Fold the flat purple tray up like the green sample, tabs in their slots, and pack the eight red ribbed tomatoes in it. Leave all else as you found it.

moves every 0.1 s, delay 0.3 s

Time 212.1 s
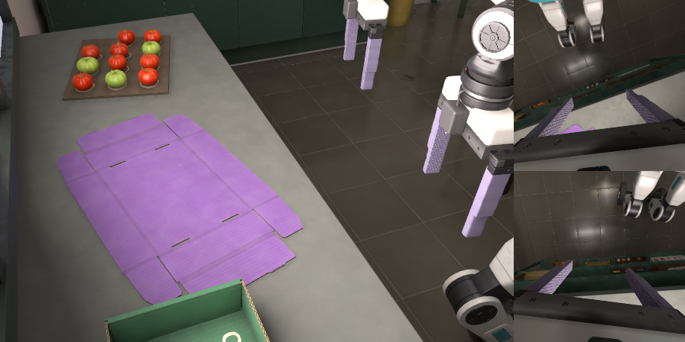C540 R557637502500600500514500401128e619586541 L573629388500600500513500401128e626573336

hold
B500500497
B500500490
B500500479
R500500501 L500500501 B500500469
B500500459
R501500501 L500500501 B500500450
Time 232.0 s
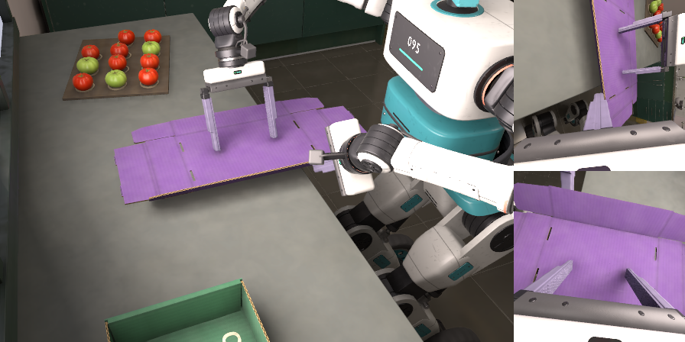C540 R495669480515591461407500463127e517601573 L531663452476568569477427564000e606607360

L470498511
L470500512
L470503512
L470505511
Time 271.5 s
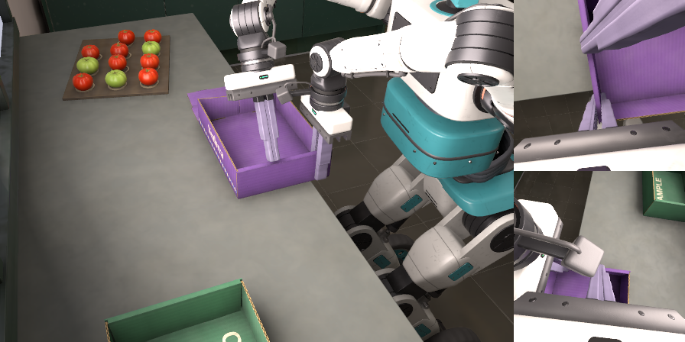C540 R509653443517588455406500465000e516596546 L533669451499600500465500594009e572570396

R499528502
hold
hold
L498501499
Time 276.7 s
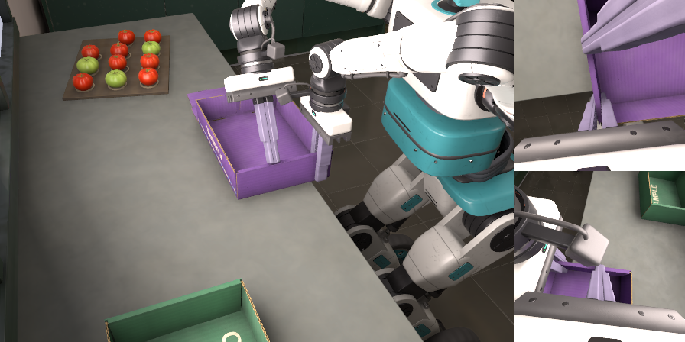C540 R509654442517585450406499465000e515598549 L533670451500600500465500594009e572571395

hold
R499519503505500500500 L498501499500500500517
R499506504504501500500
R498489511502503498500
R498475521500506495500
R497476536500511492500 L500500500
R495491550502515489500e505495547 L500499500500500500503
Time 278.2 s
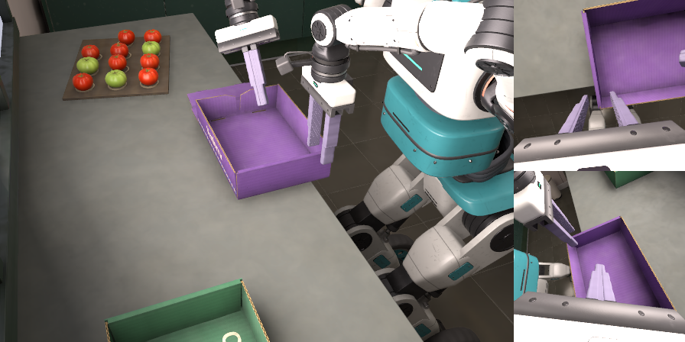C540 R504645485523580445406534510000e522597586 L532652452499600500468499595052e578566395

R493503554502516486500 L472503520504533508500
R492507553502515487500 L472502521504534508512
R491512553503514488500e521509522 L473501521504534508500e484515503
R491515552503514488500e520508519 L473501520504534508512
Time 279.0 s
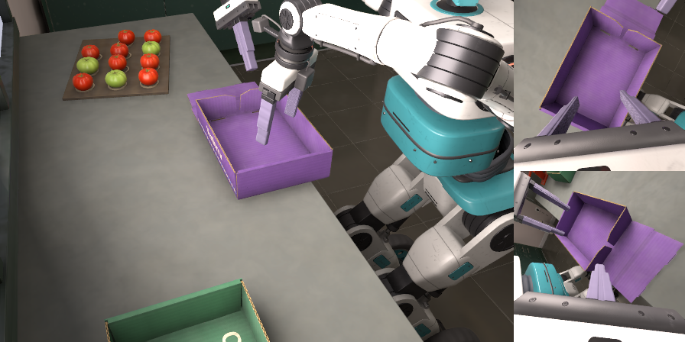C540 R498649532526574438441563551000e542606613 L509650468486597519562493579099e566577396

R492524544502513489500 L483525513502522506500
R495531533502510491500 L490539508501511503500
R498532516502506495500 L496540503501504501500
R501528501 L499533501e496512499
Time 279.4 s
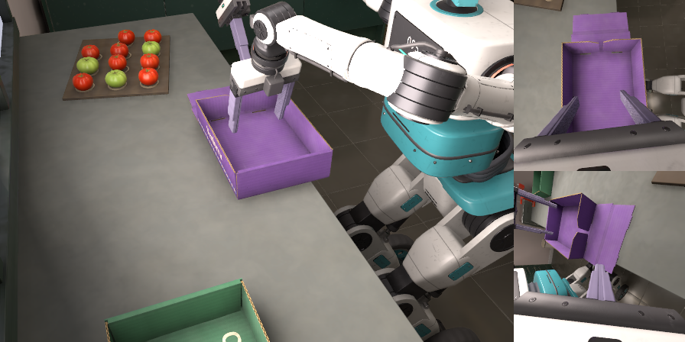C540 R493656554525571434466570563000e548610618 L499653476487594530591499541099e558587399

R502517496 L500525499
L500517500
L501511500
hold
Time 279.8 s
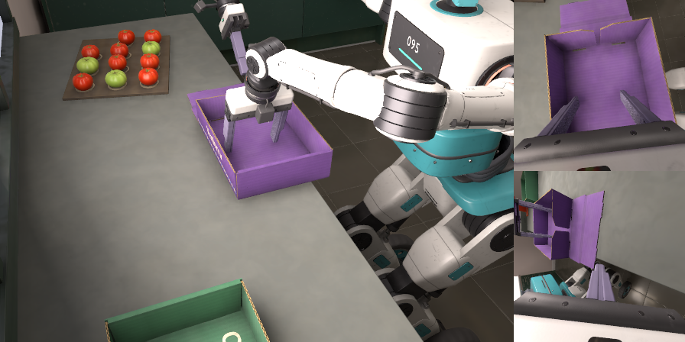C540 R493669559525570434476571566000e549613619 L497669478488594532594500535099e554595400

hold
hold
R501508493
R504516486
R505518484
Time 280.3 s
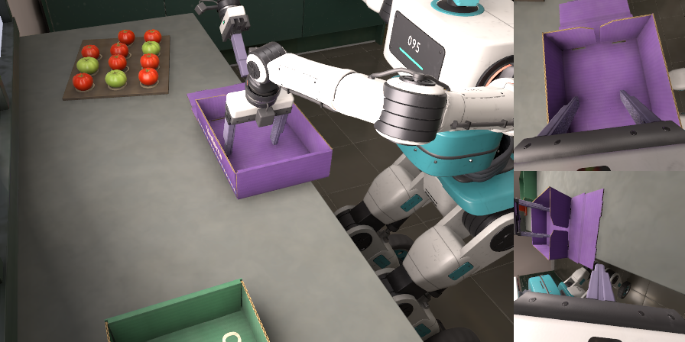C540 R493669559525571434475571566000e549613619 L497670478488594533594500535099e554596399

R504513486
R503494490
R501474494
R501463493498500500500
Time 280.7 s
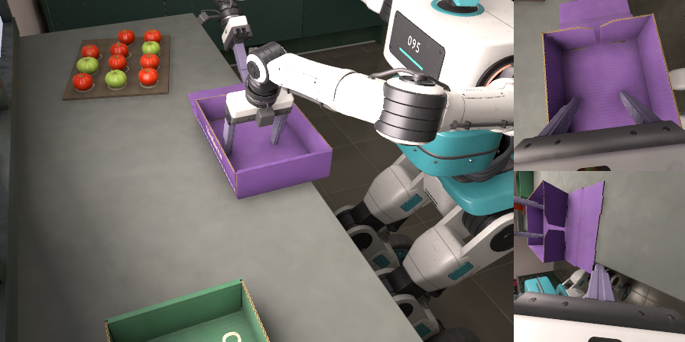C540 R495675554525571434475571566000e549614619 L497670478488594533594500535099e554596399

R503462488496500499500
R505461481494500498500e502492500 L501511500
R507461476493500497515
R509466472493500497500
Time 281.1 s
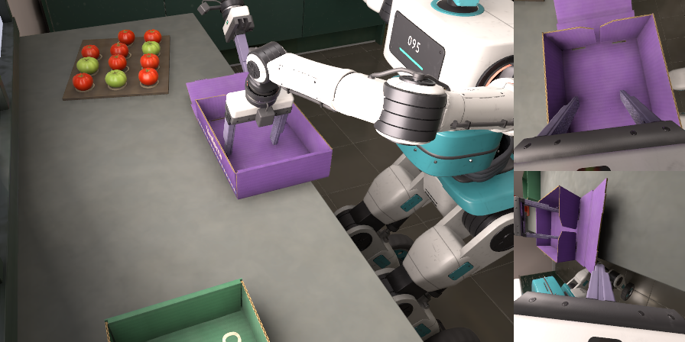C540 R496665551525570433475571565000e550613620 L497670478488594533594500535099e554596399

R509474470493500497540
R509485470494500497540
R509495472495500498540
R509503473497500499538
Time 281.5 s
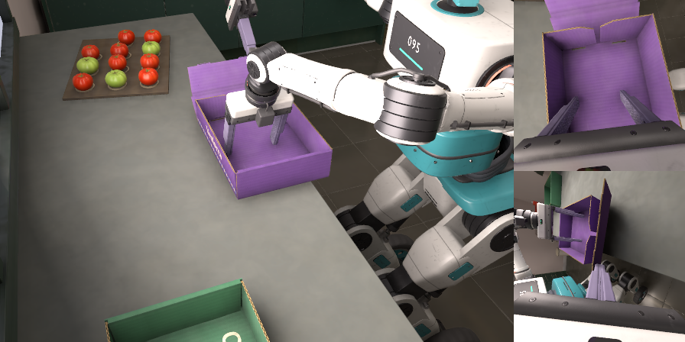C540 R500649540527563427478578559010e551611620 L497670478488594533594500535099e554596399

R508507473497500499516
R507506476494500498500
R507505478491500496500
R506503479489500496500
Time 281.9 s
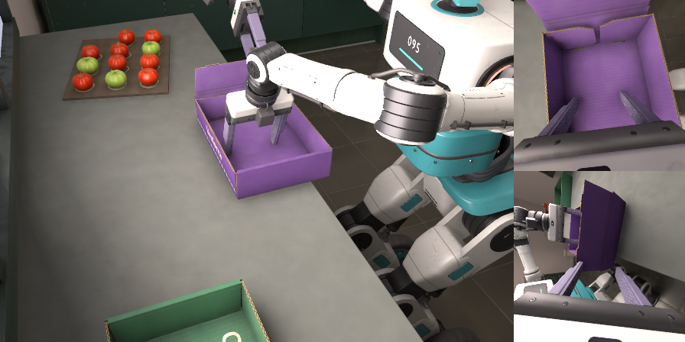C540 R505648527529557423480582553078e549611619 L497670478488594533594500535099e554596399

R506502480490500497500
R504502486498501499500e498497498
R502504492507500502503
R501504495512500504500
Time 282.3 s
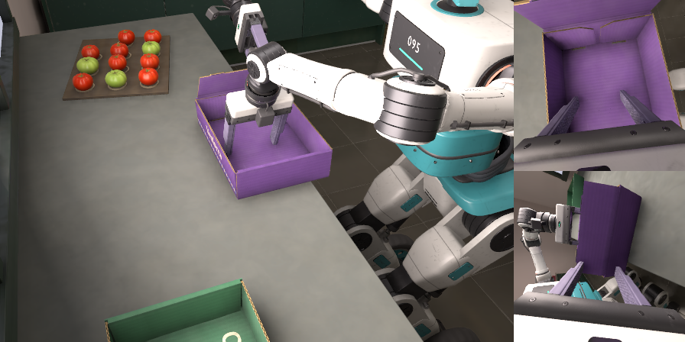C540 R508649519531545416484589542076e548613618 L497670478488594533594500535099e554596399

R501506495513500505500
R500507496512500505500
R500507496512500504500
R500508496512500504500
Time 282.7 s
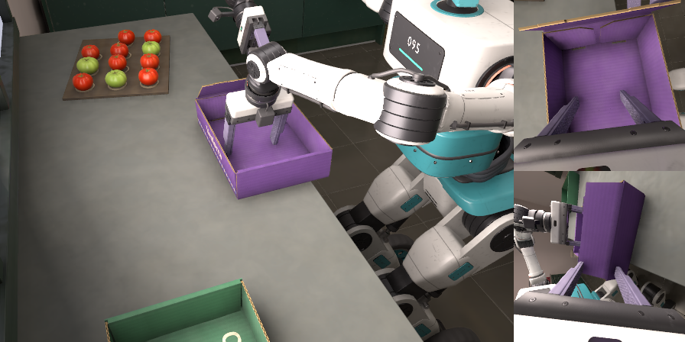C540 R509651515529556422480583552079e546610617 L497670478488594533594500535099e554597399

R500509497512500504494
R499509498513500504500
R499509498514500504500
R499508499514500505500
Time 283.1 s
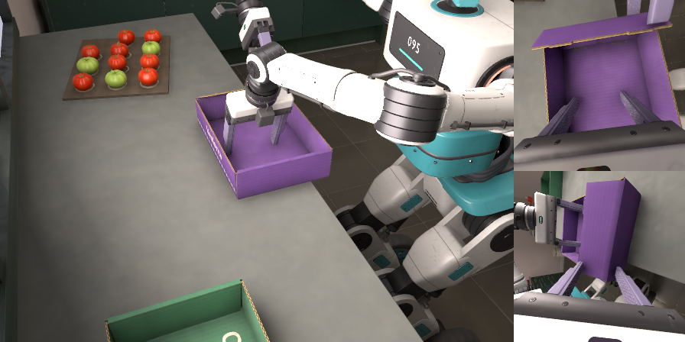C540 R510653514525568431476573564079e544607615 L497670478488594533594500535099e554597399

R499508498513500505486
R499509499514500505500
R500508498516500506500
R499509498517500506500e487476478
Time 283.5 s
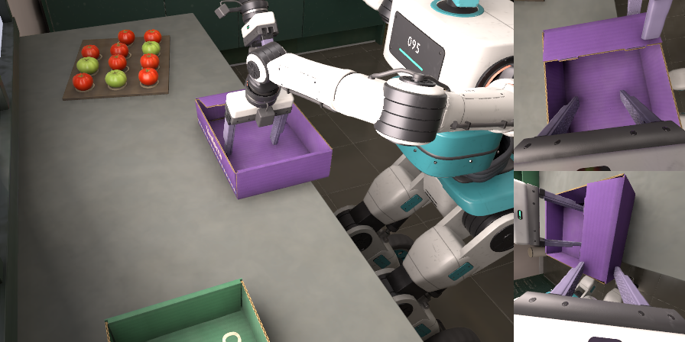C540 R510657514519584449471555579060e539601610 L497670478488594532594500535099e554597399

R499510500517500506490e487477476
R498510502514500505500
R498511502510500504494 L500512501
R497516503509500504500 L500513501
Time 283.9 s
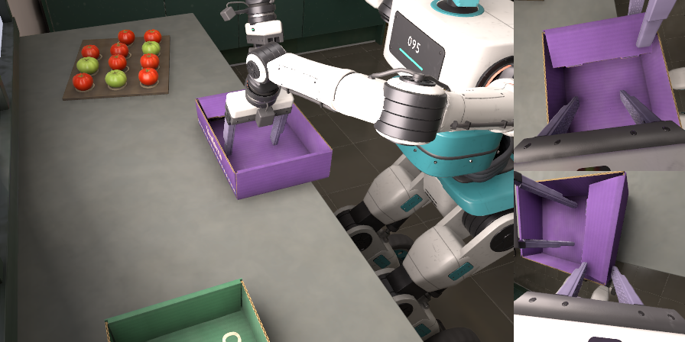C540 R510659514512594469467533588052e535594603 L497670477488594532594500535099e554596399

R498520502510500503494 L500514501
R498519503510500503500 L500516501
R498519502509500503497 L500517501
R498516502508500503500 L500519501
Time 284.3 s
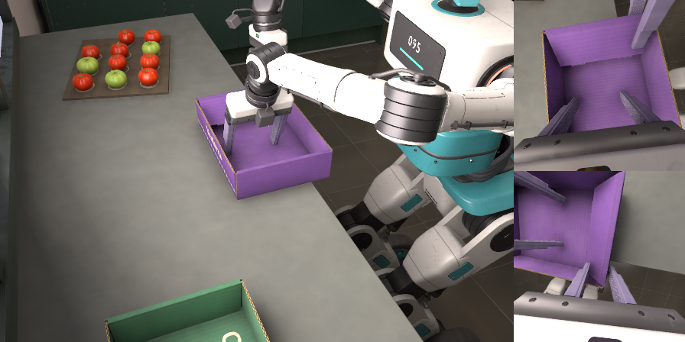C540 R509663515505599485465516592040e532589596 L497670477488594533594500535099e554596399

R498513502506500502492 L500520501
R497508505
R497507505501500499490
R496506508
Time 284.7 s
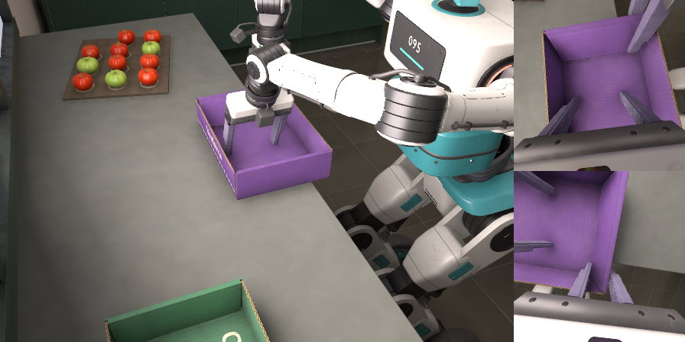C540 R509668516500600499465501594031e528586588 L497670477488594533594500535099e554597399

R495505509501501499490
R495504510502501500490
R495504510503500500490 L501520500
R496504507503500500492
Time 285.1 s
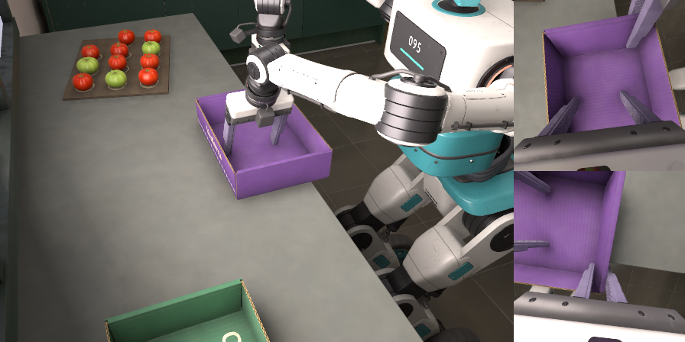C540 R508668517500600498465502594022e528586589 L497670478488594533594500535099e554597399

R497503504502501500493
R498503503502501500494
hold
hold
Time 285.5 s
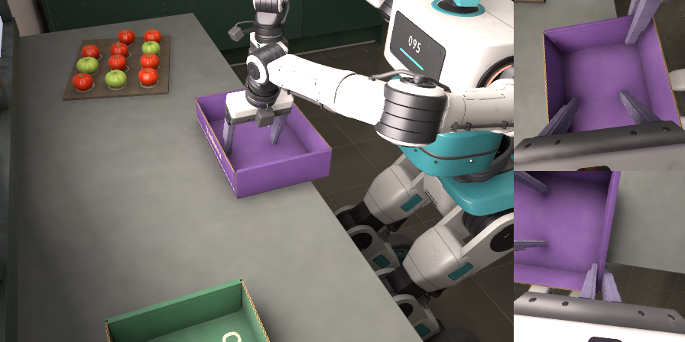C540 R507668519500600499465501594009e529587591 L497670478487593534594500535099e554597399

R499504501 L502508498498500499473
R499505500 L501495498498500499460
R499506500 L501474498498500499460
L499453502500500501460
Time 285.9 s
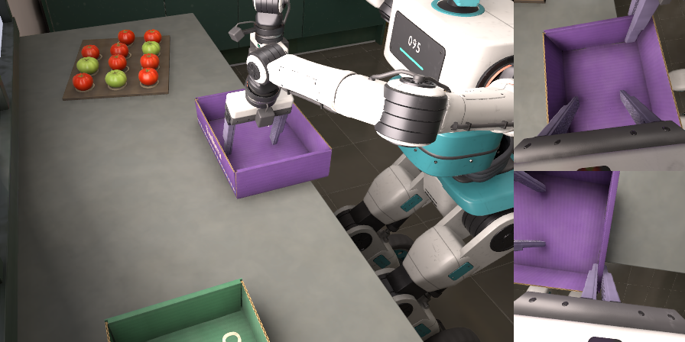C540 R507668519499600500465500594009e529586590 L497670478487593534594500535099e554597399

L495453510501500501460
L490464520503500501460
L483479534506500502460
L478492544508500503462e486503529
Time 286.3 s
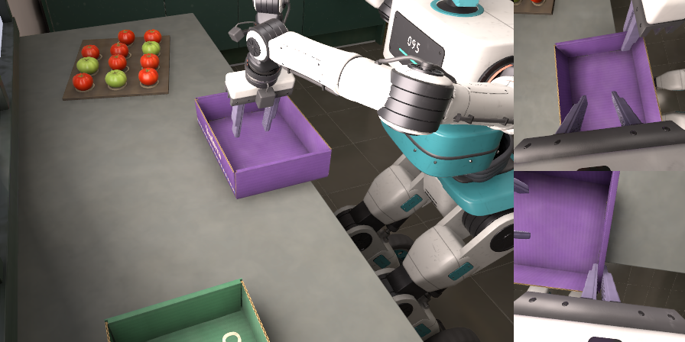C540 R507668519499600500465500594009e529586590 L497656478487594533594501535059e555592400

L476501549508500503500
L477505548507500503500
L482508539
L488511528
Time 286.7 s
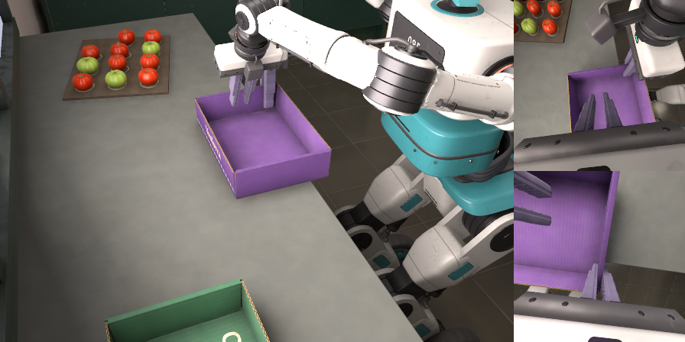C540 R507668519499600500465500594009e529586590 L489648494485590541594500535019e551590410

L494512514
L498513504
L499514500
L499517499
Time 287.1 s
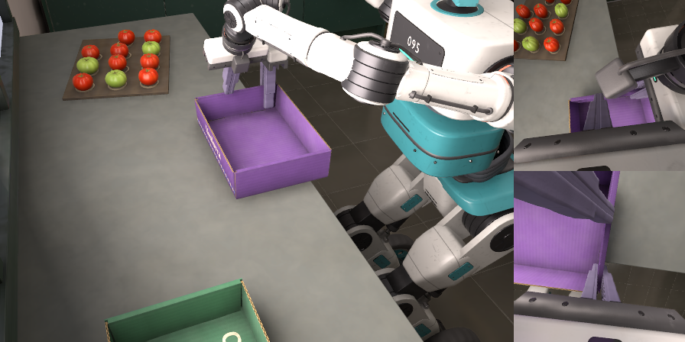C540 R507668519499600500465500594009e529586590 L483652509483588545594500534000e546595424

L499523499
L500528498
L500531497
R500505500500500499509 L500533497
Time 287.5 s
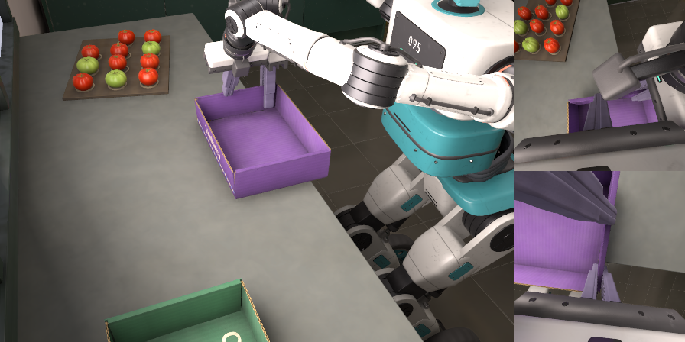C540 R507668519499600500465500594009e529586590 L483653510481586547594501535000e546596423

L500533497496500497500
hold
hold
hold
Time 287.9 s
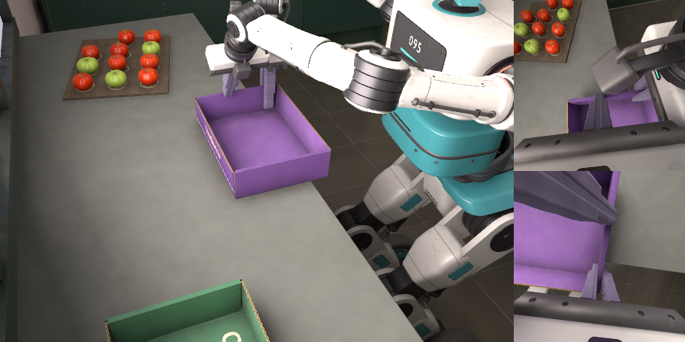C540 R507668519499600500465500594009e529587590 L483653510481585549594501535000e546597421

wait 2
R499504501500500499490 L500521497495500497500
L499508498496500498514
L499487498497500499500
R499504501 L499465498499500500500
L500450496501499501500
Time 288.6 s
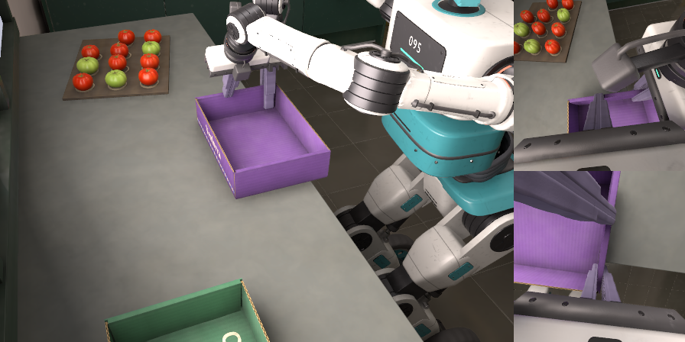C540 R507669519499600500465500594009e529587590 L483654510481585549594501535000e546598421

R500502501 L503453489502496500518
R500492501e502493499 L506466473504488498500e516477471
R500478501 L511480459506480496509
R499464499 L515488452506476495500
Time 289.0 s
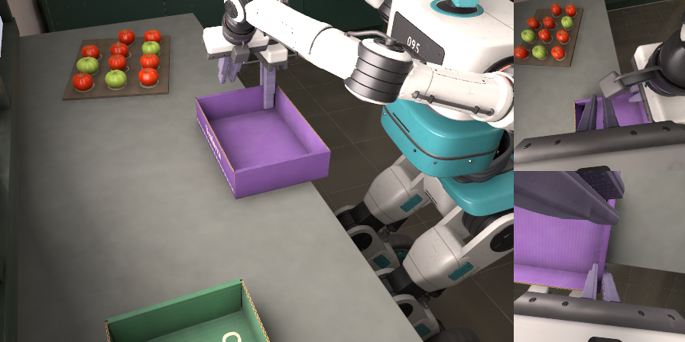C540 R507669519500600500465500594009e529587590 L483641509481585549594501535014e547592422

R499459500 L515492451506477495509
R499462500 L515493451505477495500
R500470500 L515493451505477494508
R500483500 L515492451506477494500
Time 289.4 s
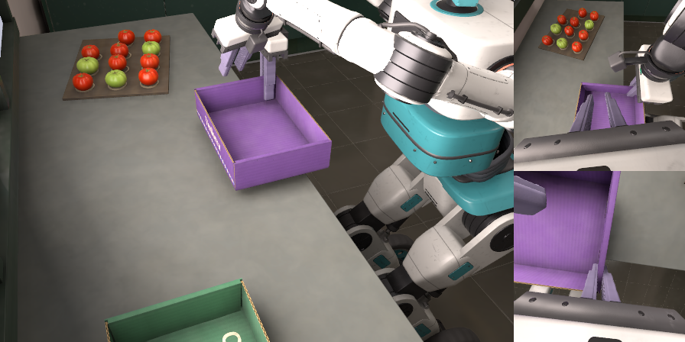C540 R507660519500600500465500594009e531583590 L487630493472583549581493558028e556583405

L514493450506477495509e537494469
L515493450505478495500e538495473
L516493450505478494509e536498476
L515493450505477494500
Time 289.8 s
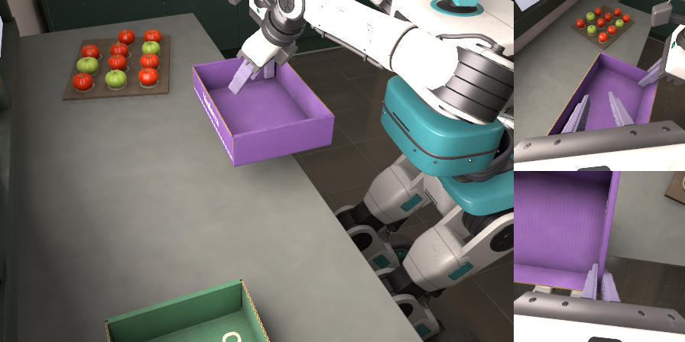C540 R507647519500600500465500594009e533579590 L494626471461581544555482581045e571580387

L515493450505477494508
L516493450505477494500
R500500500 L516494449505477495504
L515493449505478495500e531506487
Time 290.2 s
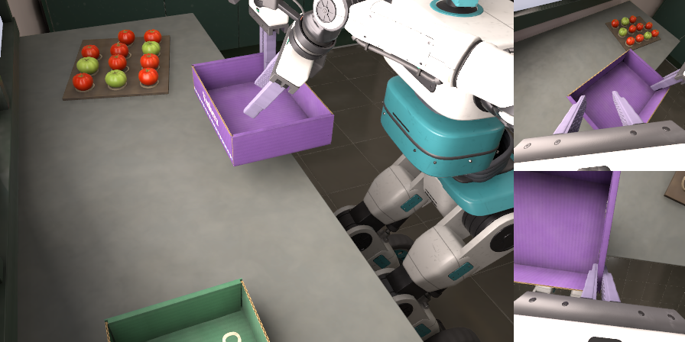C540 R507647519500600500465500594009e533579590 L500623449453580537523471593063e588579376

L515494452505479495500
L513495461504482496500
L509497472502487496500
L504498485501493498500
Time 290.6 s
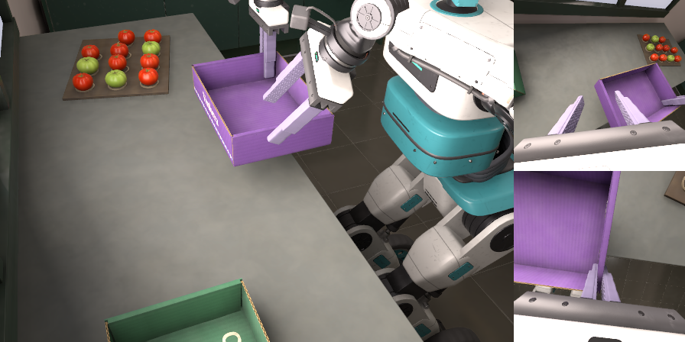C540 R507647519500600500465500594009e533579590 L507620427448581527488462592075e603582368

hold
hold
hold
hold
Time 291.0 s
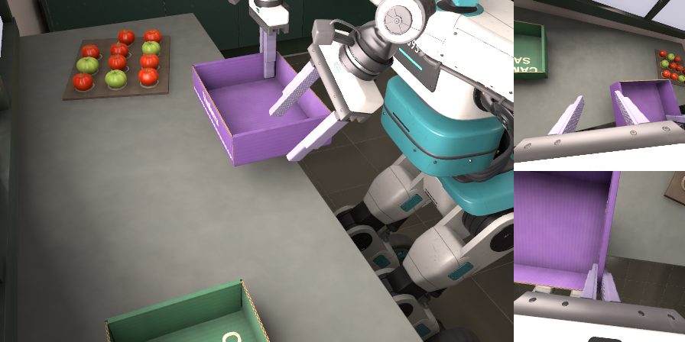C540 R507647519500600500465500594009e533579590 L511618415447583520468459585075e609585366

L501500500
L502499501
hold
hold
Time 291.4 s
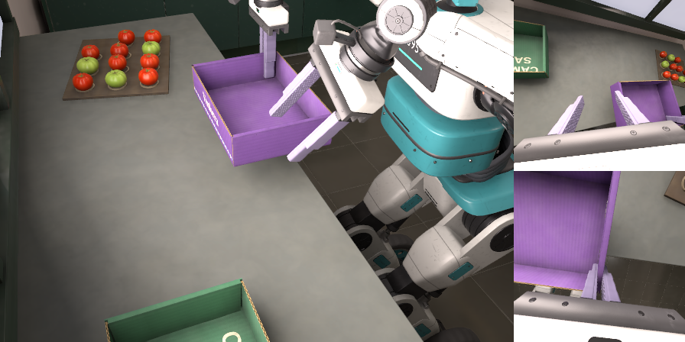C540 R507647519500600500465500594009e533579590 L512618414447583520468459585075e609585366

L500500501
hold
hold
B500500497
B499500488
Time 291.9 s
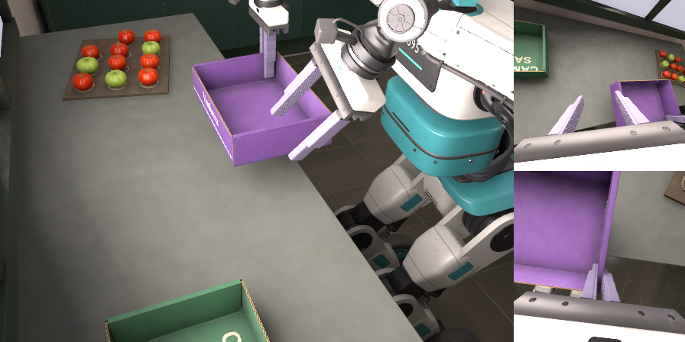C540 R507647519500600500465500594009e533579590 L512618415447583520468459585075e610585366

B498500475
B496500462
R500500501 L500500501 B495500450
L500500501 B495500441
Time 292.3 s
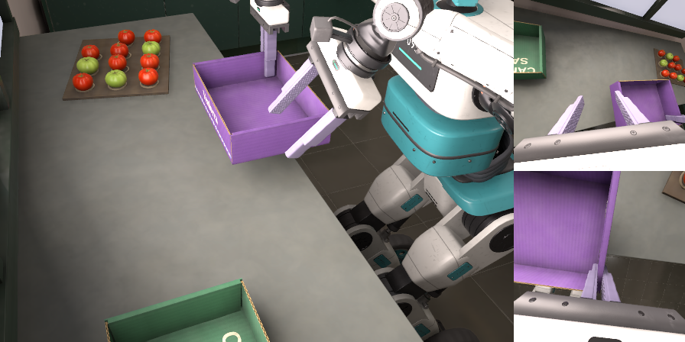C540 R508647522500600501468500595009e534579591 L510618417448583521470459586075e608585366

B495500433
R500500500 L499500501 B494501428
B493501426
R501499500 B493500426
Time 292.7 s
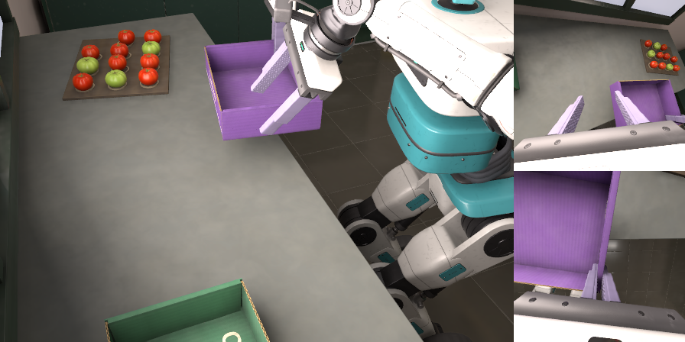C540 R517647542500600500486500599009e557579606 L500618439453583531487459590075e585585371

B494500428
B494501432
B495501440
B496500449
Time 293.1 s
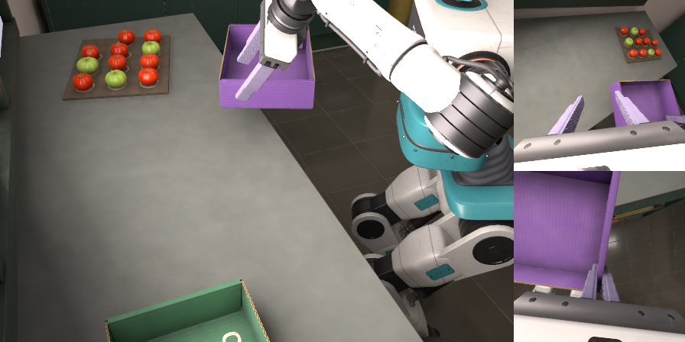C540 R530647562500600500506500600009e578579615 L493618464460583539505459591075e565585379

L500500499 B497500460
R499500500 B497500472
R499500499 L500500498500500500500 B498500485
R499500498 L500500498 B503500493
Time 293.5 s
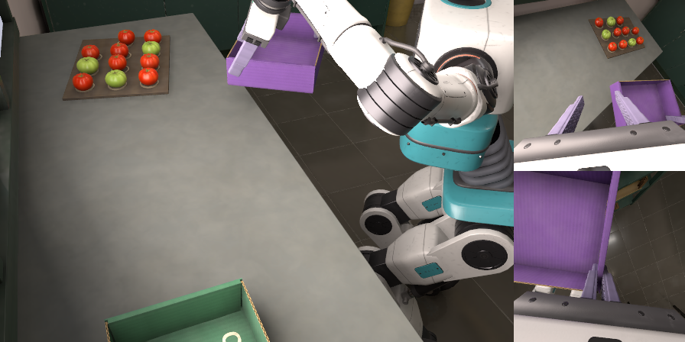C540 R545647576500600500523500597009e603579620 L491618487467583546521459589075e546585391

R499500499 B515500489
B530499477
R499501502 L498502503 B544499466
B553498459
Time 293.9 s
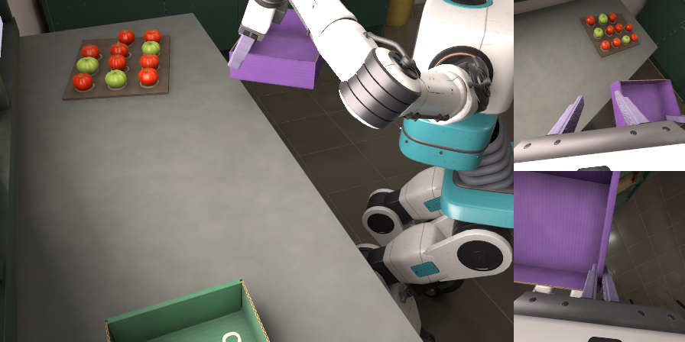C540 R548647579500600500527500596009e610579621 L491617492469583547525459588075e541585395

B557498455
B556497455
B551498459
B541499467
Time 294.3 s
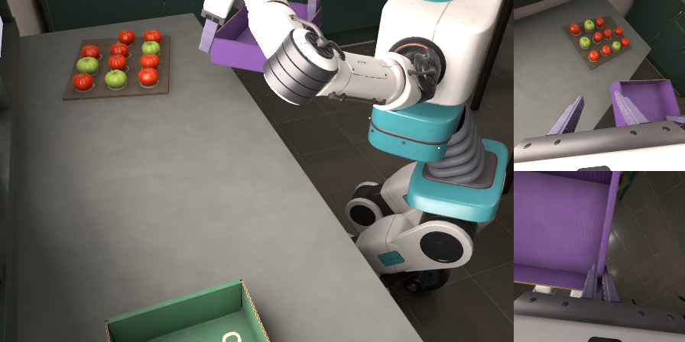C540 R539647596500600500537500593009e606579629 L473618515474583550534459585075e516585410

B528499477
B513499489
R500499499 L501498498 B502500502
B498500513
